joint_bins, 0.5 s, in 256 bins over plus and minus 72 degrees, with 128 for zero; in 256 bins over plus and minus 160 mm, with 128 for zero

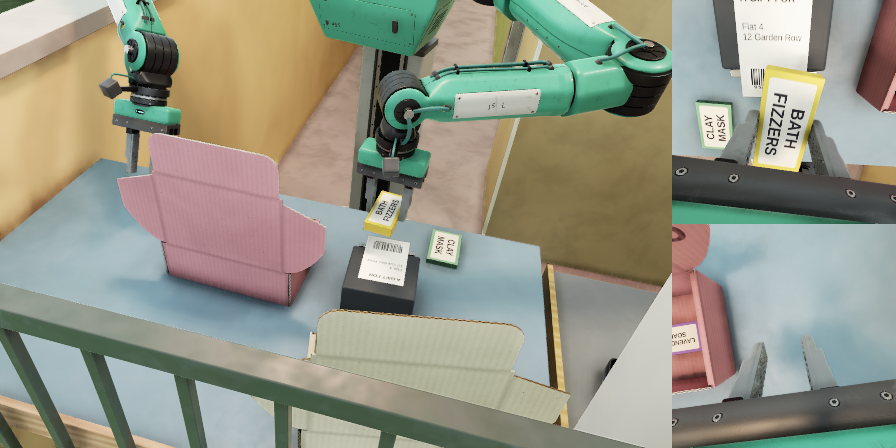R joints 102 38 -125 100 69 -47 63, 670 -203 914, 41 7 -91, 18 -98 1, 36. L joints 75 50 -86 108 79 -85 64, 547 243 914, -1 0 -100, 10 -99 0, 49. Torso joints 666. Base. Camera 1261 472 1461, -71 -32 -62, -45 89 6

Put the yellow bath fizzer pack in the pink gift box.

128 128 128 128 128 128 128 83 130 99 129 104 127 125 136 111 128 128 128 128
